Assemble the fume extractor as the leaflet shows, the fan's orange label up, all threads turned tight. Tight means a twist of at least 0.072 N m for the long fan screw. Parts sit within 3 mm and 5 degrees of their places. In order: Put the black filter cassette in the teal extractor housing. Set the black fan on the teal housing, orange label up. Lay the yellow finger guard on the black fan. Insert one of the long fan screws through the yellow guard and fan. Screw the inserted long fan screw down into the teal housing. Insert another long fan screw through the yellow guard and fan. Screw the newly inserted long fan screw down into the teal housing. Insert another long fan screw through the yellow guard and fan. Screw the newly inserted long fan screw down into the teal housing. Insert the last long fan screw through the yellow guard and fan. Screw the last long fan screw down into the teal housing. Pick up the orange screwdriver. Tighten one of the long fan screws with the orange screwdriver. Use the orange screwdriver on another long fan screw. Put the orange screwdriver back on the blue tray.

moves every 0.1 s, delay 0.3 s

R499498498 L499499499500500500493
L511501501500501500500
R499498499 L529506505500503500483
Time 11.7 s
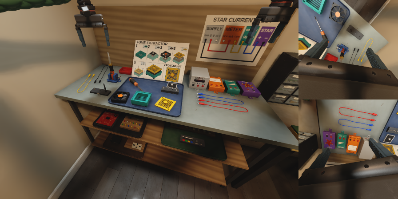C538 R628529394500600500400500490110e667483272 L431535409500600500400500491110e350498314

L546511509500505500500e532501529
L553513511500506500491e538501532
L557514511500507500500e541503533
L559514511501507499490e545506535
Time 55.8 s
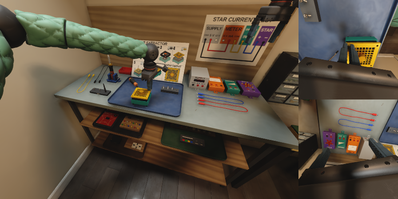C538 R628529394500600500400500490110e666482272 L500595397500600500444500417007e390506343

L499499499500556500500
L499499499500558500500e501518506
L499499499500557500500
L499498499500556500500e502516505
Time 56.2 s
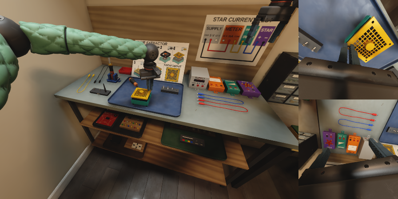C538 R628529394500600500400500490110e666482272 L500595397500600500401500486007e388514345

L499499499500556500500
L499498499500556500500e503515505
L499498499500557500500
L499498499500556500500e503515505
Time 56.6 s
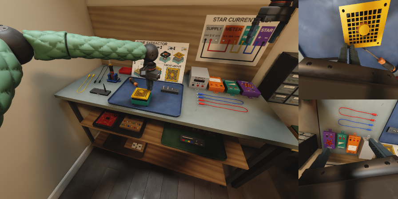C538 R628529394500600500400500490110e666482272 L500596397500600500424500565007e386520346

L499499499500557500500
L499499498500557500500e503513504
L499499498500556500500
L499498499500557500500e504511504
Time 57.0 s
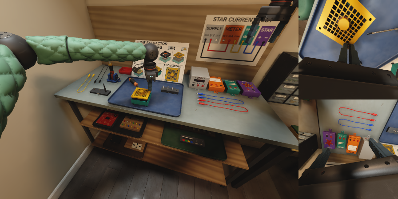C538 R628529394500600500400500490110e666482272 L500595397500600500496500600007e385525347

L499498499500556500500
L499498499500556500500e505510504
L499499499500556500500
L499498499500556500500e503511503
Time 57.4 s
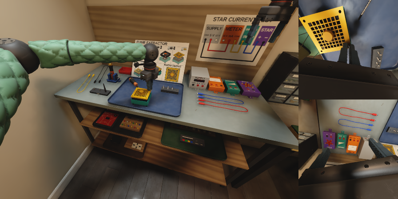C538 R628529394500600500400500490110e666482272 L500596397500600499572500569007e384529347

L499498499500557500500
L499498499500557500500e503511503
L499499498500553500510
L499498498500533500508
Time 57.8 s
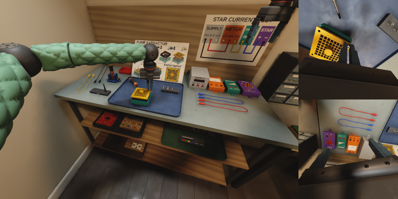C538 R628529394500600500400500490110e666482272 L500595397500600499600500494007e384532348

L499498499500513500500
hold
hold
hold
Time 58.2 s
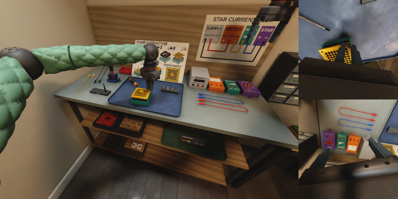C538 R628529393500600500400500490110e666482272 L500595397500600500572500431017e383536348

L500499499500477500500e505498502
L499499499501453500500
L499498498501444500500e504495501
L499498498500444500500
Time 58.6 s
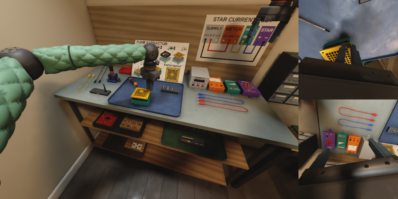C538 R628529394500600500400500490110e666482272 L500595397500600500573500432015e384536348

L500498499500444500500e507494502
L499499499500443500500
L499498499501444500500e505494501
L499498499501442500500
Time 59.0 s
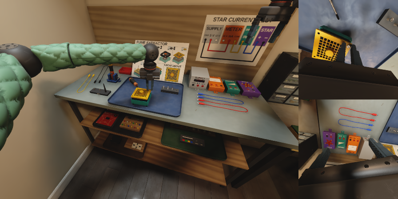C538 R628529394500600500400500490110e666482272 L500596397499600500600501507015e384533348

L499498499500442499500e505494501
L499499499500443499500
L499498499500443500500e508493502
L500499499500443500500
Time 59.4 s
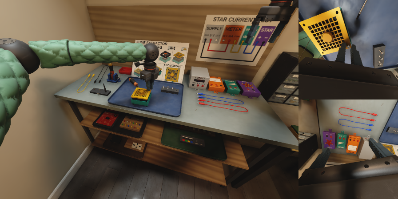C538 R628529394500600500400500490110e666482272 L500595397499600500562500578015e384529347

L500498499500443500500e507492501
L499499499500444500500
L499498499500444500500e507491501
L499498499500443500500
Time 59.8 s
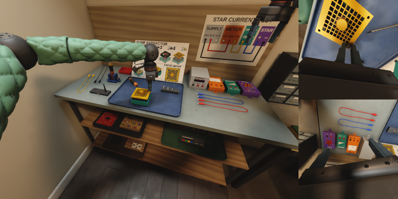C538 R628529394500600500400500490110e666482272 L500596397500600500483500598015e385525347

L499498499501443500500e508491501
L499499498501443500500e508490500
L500498499500444499500
L499499499500444499500e509491501
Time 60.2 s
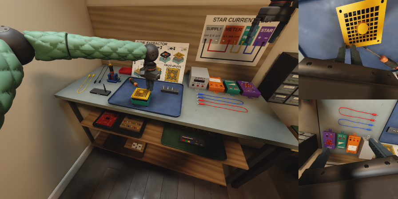C538 R628529394500600500400500490110e666482272 L500596397500600499416500554015e386520346

L499498499500444500500
L499498499500443500500e511487500
L499499499500443500500
L499498499501446500500e511488500
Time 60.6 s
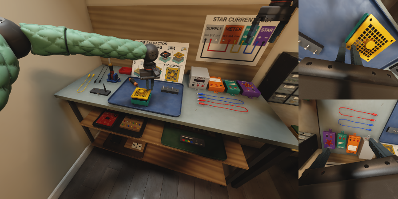C538 R628529394500600500400500490110e666482272 L500596397500600500404500474015e387514345

L499498499500466500500
L500498499500488499500
hold
L499499499500500500485
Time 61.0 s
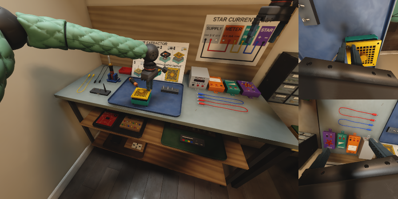C538 R628529394500600500400500490110e666482272 L500596397500600500450500413015e390507343

hold
hold
hold
L499498498501504500500
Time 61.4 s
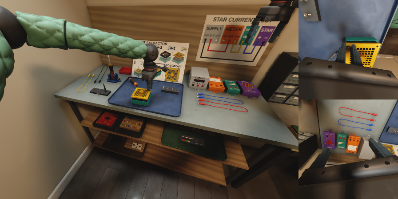C538 R628529394500600500400500490110e666482272 L500596397500600499454500411015e390506343

L499498498500523500500
L499499498500544500500e500519507
L499499499500555500500e500519507
L499499499500557500500
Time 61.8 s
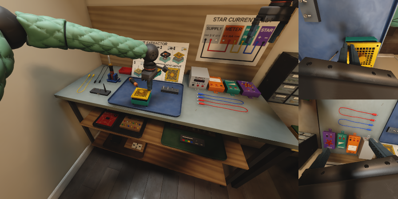C538 R628529394500600500400500490110e666482272 L500596397500600500449500414007e390506343

L499499499500556500500e499520506
L499498499500557500500
L499499499500557500500e501518506
L499498499500556500500
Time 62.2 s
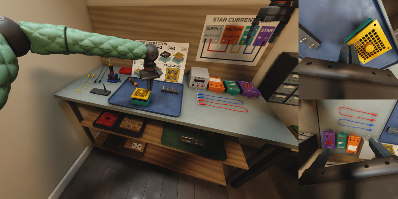C538 R628529394500600500400500490110e666482272 L500596397500600500403500475007e388513345

L499498499500556500500e502516505
L499499499500557500500
L499498499500557500500e503515505
L499499498500557500500
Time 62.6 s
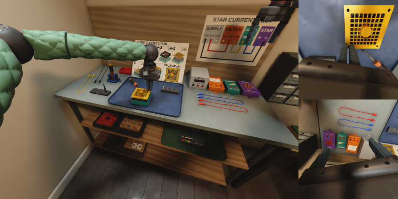C538 R628529394500600500400500490110e666482272 L500596397500600500417500556007e386519346

L499499498500556500500e504514505
L499499499500556500500
L499498499500556500500e503513504
L499498499500557500500
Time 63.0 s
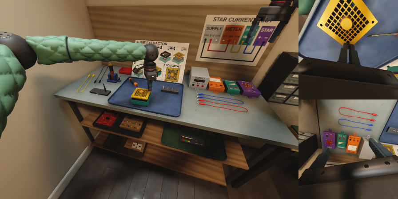C538 R628529394500600500400500490110e666482272 L500596397500600500487500599007e385524346

L499498499500556500500e504512504
L499499499500557500500
L499499499500556500500e504512504
L499498499500556500500
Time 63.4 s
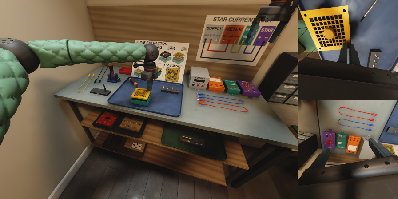C538 R628529394500600500400500490110e666482272 L500596397500600500564501577007e384528347

L499498499500557500500e503510503
L499499499500557500500
L499499499500556500500e504509503
L499498498500552500510
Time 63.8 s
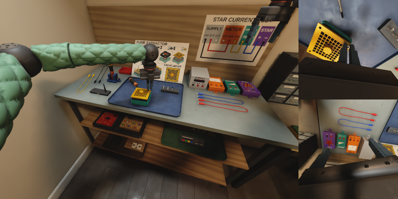C538 R628529394500600500400500490110e666482272 L500596397500600500600500504007e384532348

L500498498500533500508
hold
L499499499500502500500
hold
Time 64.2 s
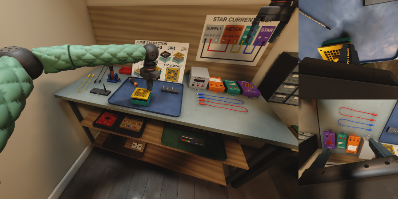C538 R628529394500600500400500490110e666482272 L500596397500600500575500433007e383535348

hold
hold
L500498499500477500500e505499502
L499498499500454500500
L499498499500444500500e504495501
